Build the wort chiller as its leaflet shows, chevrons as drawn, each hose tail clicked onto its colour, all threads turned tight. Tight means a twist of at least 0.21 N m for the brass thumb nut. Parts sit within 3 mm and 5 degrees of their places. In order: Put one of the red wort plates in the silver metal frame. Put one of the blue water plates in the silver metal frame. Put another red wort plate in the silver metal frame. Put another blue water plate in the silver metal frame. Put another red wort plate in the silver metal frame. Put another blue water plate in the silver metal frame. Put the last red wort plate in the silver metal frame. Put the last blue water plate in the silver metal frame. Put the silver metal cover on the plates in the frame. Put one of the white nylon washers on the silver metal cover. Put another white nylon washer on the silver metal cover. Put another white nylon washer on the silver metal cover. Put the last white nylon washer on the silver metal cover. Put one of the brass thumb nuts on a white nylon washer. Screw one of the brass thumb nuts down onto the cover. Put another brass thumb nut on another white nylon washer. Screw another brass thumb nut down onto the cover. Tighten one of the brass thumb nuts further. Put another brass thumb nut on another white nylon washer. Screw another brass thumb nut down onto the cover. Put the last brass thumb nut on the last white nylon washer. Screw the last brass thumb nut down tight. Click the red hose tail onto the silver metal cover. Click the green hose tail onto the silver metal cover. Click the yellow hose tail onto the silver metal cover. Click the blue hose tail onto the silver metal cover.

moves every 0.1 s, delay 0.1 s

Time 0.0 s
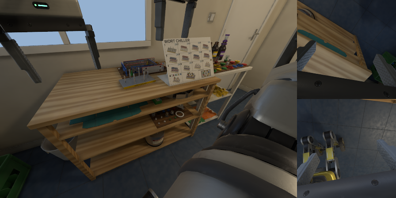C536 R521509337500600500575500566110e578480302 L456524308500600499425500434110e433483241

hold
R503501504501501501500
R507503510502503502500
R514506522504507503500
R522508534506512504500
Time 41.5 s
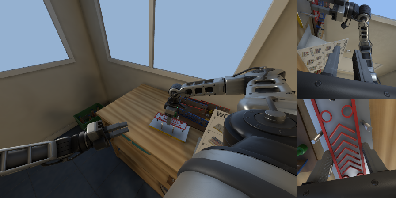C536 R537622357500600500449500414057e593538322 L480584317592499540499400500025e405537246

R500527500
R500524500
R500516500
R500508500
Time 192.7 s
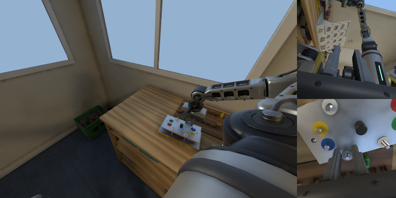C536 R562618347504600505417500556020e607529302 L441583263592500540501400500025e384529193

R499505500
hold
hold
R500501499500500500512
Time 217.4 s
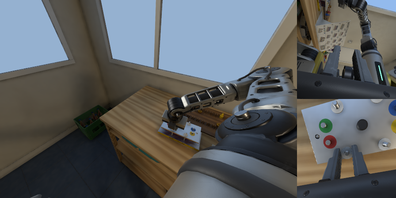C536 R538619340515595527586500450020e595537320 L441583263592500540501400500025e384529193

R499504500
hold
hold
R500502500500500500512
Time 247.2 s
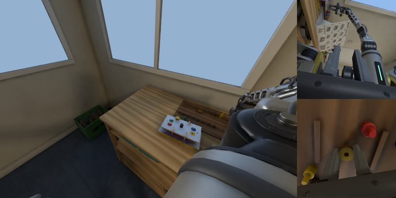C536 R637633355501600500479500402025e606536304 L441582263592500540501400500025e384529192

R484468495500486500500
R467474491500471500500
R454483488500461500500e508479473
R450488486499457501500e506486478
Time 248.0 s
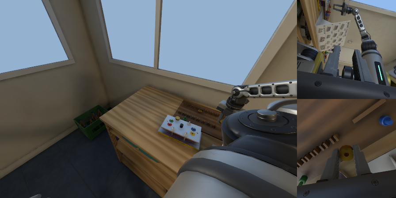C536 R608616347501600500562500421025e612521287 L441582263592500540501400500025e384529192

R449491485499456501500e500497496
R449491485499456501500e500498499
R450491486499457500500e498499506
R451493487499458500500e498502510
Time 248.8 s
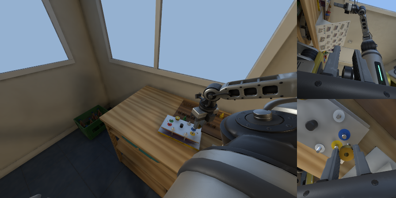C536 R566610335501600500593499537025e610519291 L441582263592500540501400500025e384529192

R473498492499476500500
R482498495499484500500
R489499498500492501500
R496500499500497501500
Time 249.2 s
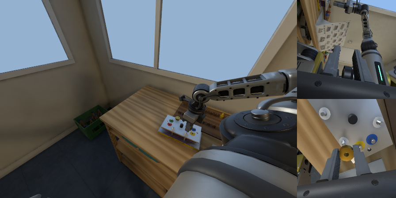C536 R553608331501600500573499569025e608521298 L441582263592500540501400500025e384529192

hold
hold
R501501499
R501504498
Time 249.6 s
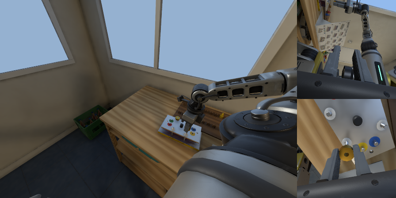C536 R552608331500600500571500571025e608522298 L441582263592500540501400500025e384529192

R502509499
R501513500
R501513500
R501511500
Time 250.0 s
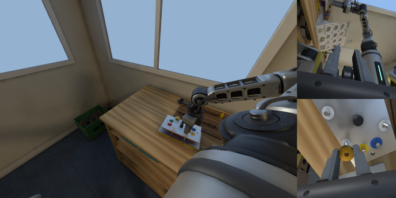C536 R553613331500600500571500571025e608522299 L441582263592500540501400500025e384529192

R501509500
R500508500
R501508499
R501507500
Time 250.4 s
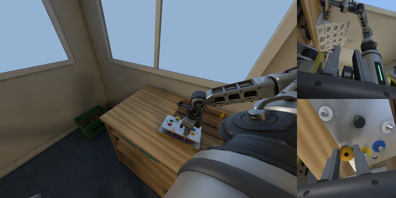C536 R553617331500600500571500571025e607523301 L441582263592500540501400500025e384529192

R501506500
R501504500
hold
hold
R501502500500524499500e502504499
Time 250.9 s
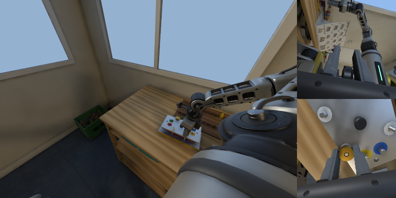C536 R553618331500600500571500571025e606524303 L441582263592500540501400500025e384529192

R501502500500547499500
R501502500500557500500
R501502499500558500500
R501502499500558500500e501506498
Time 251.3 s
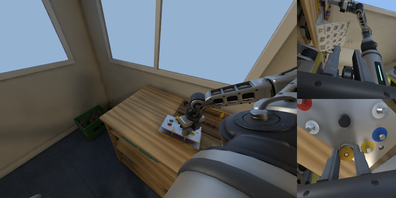C536 R553618331500600500597500524025e607525302 L441582263592500540501400500025e384529192

R501502499500558500500
R501501499500558500500
R501501499500558500500
R501501500500558500500
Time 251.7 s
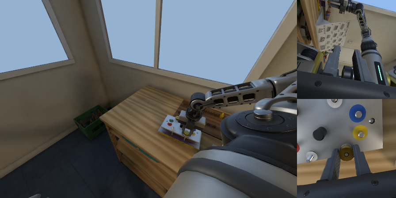C536 R553618331500600500582500443025e607526301 L441582263592500540501400500025e384529192

R501501500500558500500e501504499
R501501500500558500500
R501501500500558500500
R501501500500558500500e501505498
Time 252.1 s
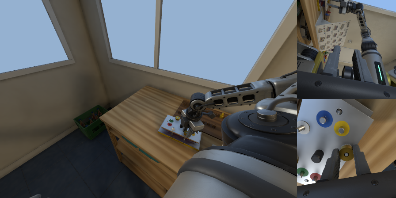C536 R553618331500600500512500401025e608527301 L441582263592500540501400500025e384529192

R501501500500558500500
R501501500501558500500
R501501500501557500500
R501501500500557500500e500505499
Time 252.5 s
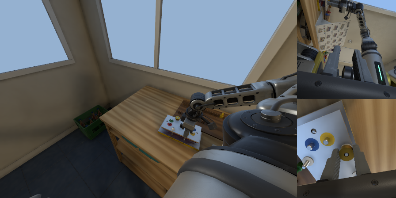C536 R553618331500600500433500426025e608528300 L441582263592500540501400500025e384529192

R501501500500558500500
R501501500500558500500
R501501500500558499500
R501501500500558499500e502506498
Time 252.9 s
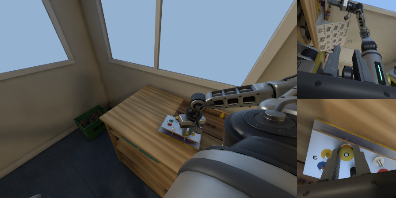C536 R553619331500600500400500500025e608529300 L441582263592500540501400500025e384529192

R501501500500557500500
R501501500500557500500
R501501500500558500500
R501501500500558500500
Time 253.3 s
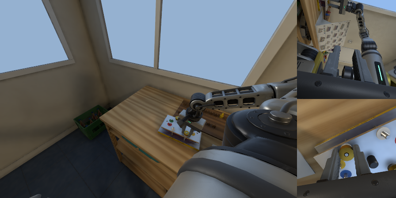C536 R553618331500600500434500575025e609531299 L441582263592500540501400500025e384529192

R501501500500554500500e501505498
R501501500500534500500
R501501500500513500500
hold
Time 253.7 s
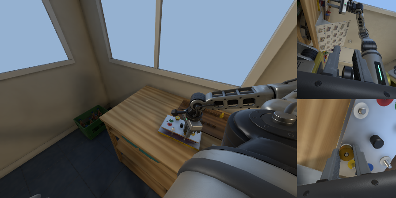C536 R553618331500600500499500600025e609532299 L441582263592500540501400500025e384529192

hold
R501501500500499500510
hold
hold
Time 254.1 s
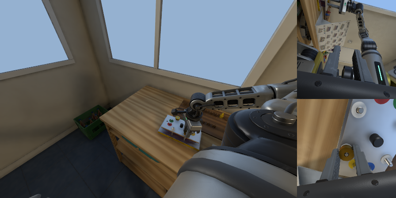C536 R553619331500600500501500600035e609532299 L441582263592500540501400500025e384529192

hold
R500499500500496500500
R500499500500475500500
R500500500500453500500
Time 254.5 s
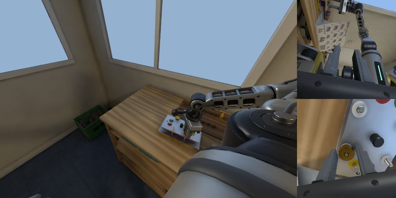C536 R553619331500600500499500600035e609532299 L441582263592500540501400500025e384529192

R500500500500442500500e498499502
R500500500500439500500
R500500500500439500500
R500500500500439500500
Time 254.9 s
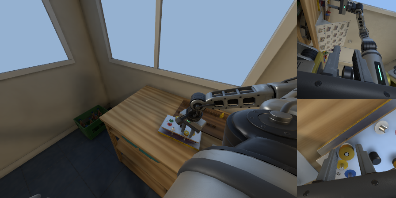C536 R553618331500600500429500570035e609530299 L441582263592500540501400500025e384529192

R500500500500439500500e499499501
R500500500500439500500
R500500500500439500500
R500500500500439500500
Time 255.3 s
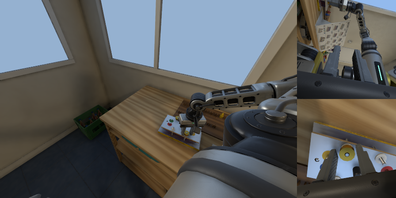C536 R553618331500600500401500488035e608529300 L441582263592500540501400500025e384529192

R500500500500439500500e499499501
R500500500500439500500
R500500500500439500500
R500500500499439500500
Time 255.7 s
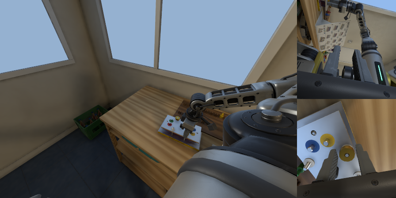C536 R553619331500600500448500415035e608528300 L441582263592500540501400500025e384529192

R500500500499439500500e499501501
R500500500500439500500
R500500500500440500500
R500500500500440500500
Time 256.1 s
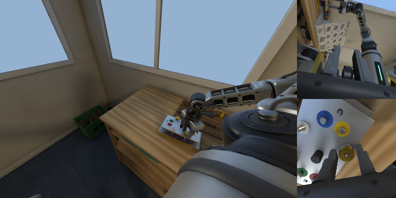C536 R553619331500600500535500406035e608527301 L441582263592500540501400500025e384529192

R500500500500439500500
R500500500500439500500e500499500
R500500500500439500500
R500500500500439500500
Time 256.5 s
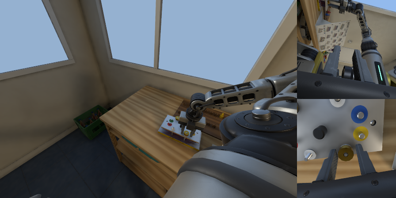C536 R553619331500600500595500469035e607525302 L441582263592500540501400500025e384529192

R500500500500439500500
R500500500500442500500e499499501
R500500500500459499500
R500500500500478499465
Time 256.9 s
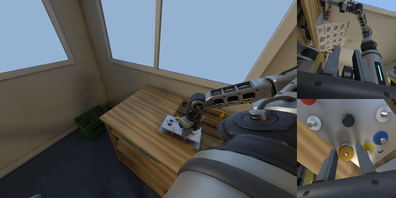C536 R553619331500600500584500554035e607524302 L441582263592500540501400500025e384529192

R500500500500491500500
hold
hold
R500500500500504500500
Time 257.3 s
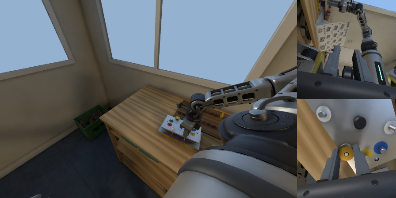C536 R553619331500600500571500570025e606524302 L441582263592500540501400500025e384529192

R500500500500523500500
R500500500500544500500
R500500500500555500500e502504498
R501500500500557500500
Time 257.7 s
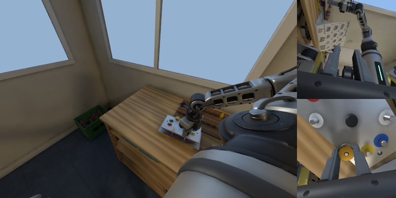C536 R553619331500600500590499543025e606524303 L441582263592500540501400500025e384529192

R501500501500558500500
R501500501500558500500
R501500501500557500500e501504498
R501501500501557500500
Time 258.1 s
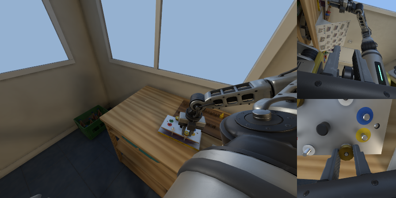C536 R553619331501600500592499461025e607526302 L441582263592500540501400500025e384529193

R501500500501557500500
R501501500500557500500
R502501500500558500500e502505497
R502501500501558500500
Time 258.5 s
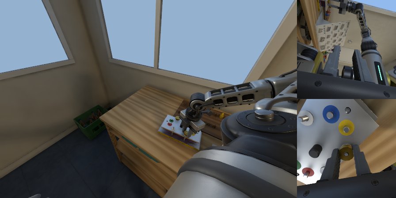C536 R553618331500600500532500405025e607526302 L441582263592500540501400500025e384529192

R502501500501557500500
R502501500500557500500
R502501500500557500500
R502501499500558499500e503503497
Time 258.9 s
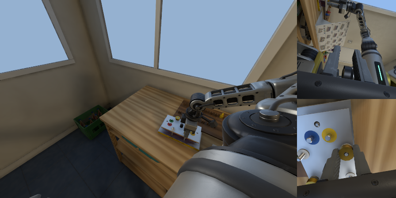C536 R553619331500600500450500413025e608528301 L441582263592500540501400500025e384529192

R502501499500558499500
R501501499500557499500
R501501499500557499500
R501501499500557499500e502505498
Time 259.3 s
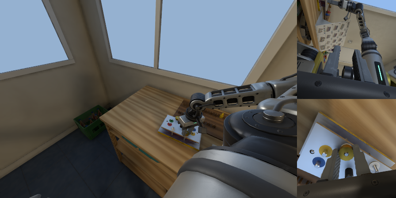C536 R553619331500600500402500480025e608529300 L441582263592500540501400500025e384529192

R501501499500557499500
R501501499500557500500
R501501499500557500500
R501501499500558499500e501504499
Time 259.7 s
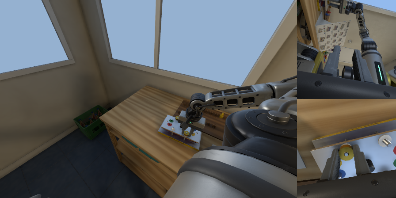C536 R553619331500600500420500560025e609530300 L441582263592500540501400500025e384529192

R500501499500558500500
R500501499500553500500
R500501500500533500500
R500501500500513500500
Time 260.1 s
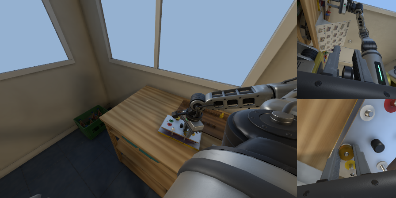C536 R553619331500600500490500599025e609531299 L441582263592500540501400500025e384529192

hold
hold
R500501500500499500510
hold
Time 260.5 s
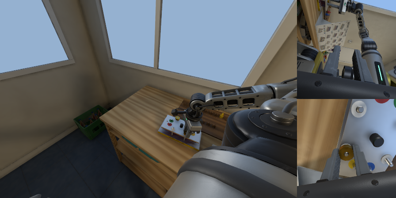C536 R553619331500600500502500600025e609531299 L441582263592500540501400500025e384529192

hold
R500500500
R500499500500496500500
R500499500500475500500e501500499
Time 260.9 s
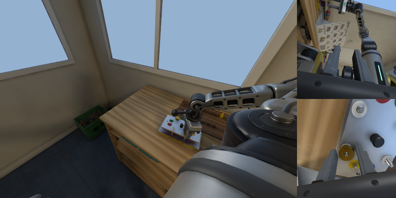C536 R553619331500600500501500600035e609531299 L441582263592500540501400500025e384529192

R500500500500453500500
R500500500500442500500
R500500500500439500500e499498501
R499500500500439500500
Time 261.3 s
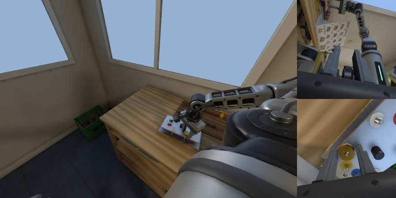C536 R553619331500600500447500585035e609531299 L441583263592500540501400500025e384529192

R500500500500439500500
R500500500500439500500e499499501
R500500500500439500500
R500500500500439500500
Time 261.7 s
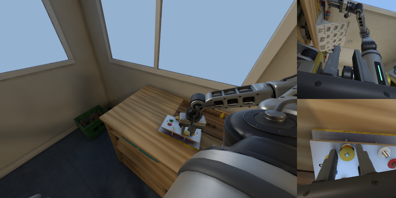C536 R553619331500600500401500510035e608529300 L441582263592500540501400500025e384529192

R500500500500439500500
R500499500500439500500e500498500
R500499500499439500500
R500500500499439500500
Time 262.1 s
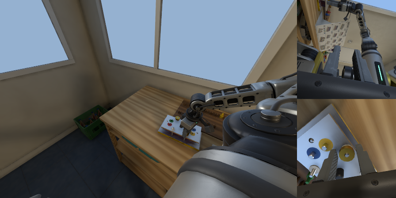C536 R553619331500600500430500428035e608528300 L441582263592500540501400500025e384529192

R500501500500439500500
R500500500500439500500e500499500
R500499500500439500500
R500500500500440500500
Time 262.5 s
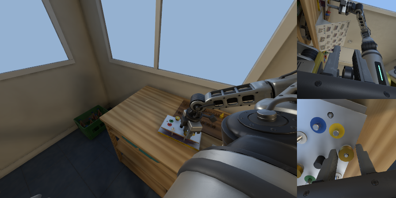C536 R553619331500600500513500401035e608527301 L441582263592500540501400500025e384529192

R500500500500440500500
R500500500500439500500e500499500
R500500500499439500500
R500500501499439500500
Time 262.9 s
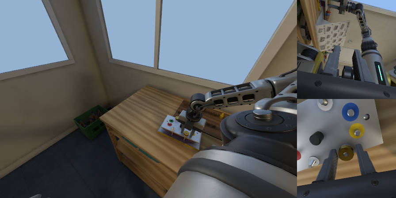C536 R553619331500600500586500448035e607526302 L441582263592500540501400500025e384529192

R500500500500439500500
R500500500500439500500e500499500
R500500500500442500500
R500500500500459500500
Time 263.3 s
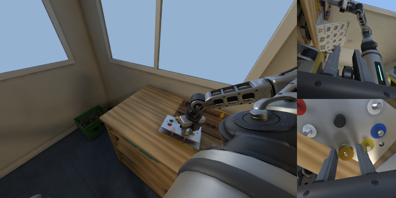C536 R553619331500600500594500535035e607525302 L441582263592500540501400500025e384529192

R500500500500477500465
hold
R500500500500498500500
hold
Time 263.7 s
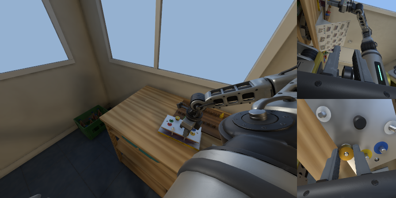C536 R553619331500600500572500570025e606524303 L441582263592500540501400500025e384529192

R500500500500504499500
R500500500500523499500
R500500500500544500500
R501500500501555500500e502504497
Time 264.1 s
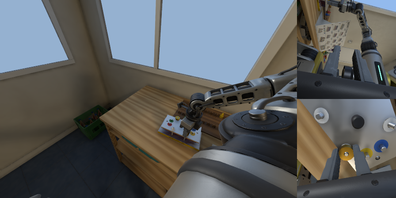C536 R553619331500600500576500565025e606524303 L441582263592500540501400500025e384529192

R501500500501557500500
R501500501500557500500
R501500501500557500500
R501500501500558500500e501504498
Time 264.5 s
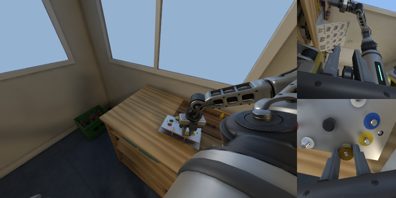C536 R553619331500600500598500481025e607526302 L441582263592500540501400500025e384529192

R501500500500558500500
R501500500501557499500
R501500500500557499500
R502500500500557500500e502502497
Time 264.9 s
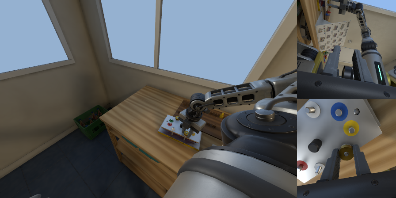C536 R553619331500600500551500414025e607526302 L441582263592500540501400500025e384529192

R502500500500558500500
R502500500500558500500
R502500500500557499500e502503498
R502500500500557499500
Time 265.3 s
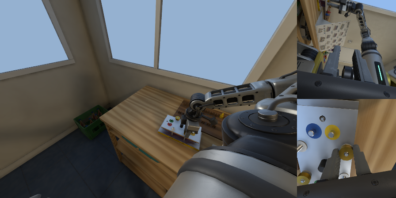C536 R553619331500600500469500405025e608527301 L441582263592500540501400500025e384529192

R502500499500557499500
R502500499500557499500e502504497
R501500499500558499500
R501500499500558499500
